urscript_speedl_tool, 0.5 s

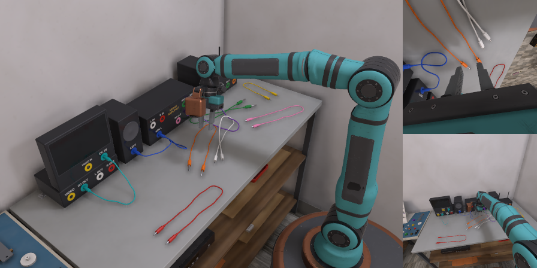R 3 825 1147, -8 94 -33, 89 -8 -46, 29. Camera 955, -1 60 80, 100 2 0

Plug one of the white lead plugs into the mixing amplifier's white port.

speedl(in_tool([0.036, 0.077, 0.057, -0.31, -0.70, -0.76]), a=5)
rq_move(187)
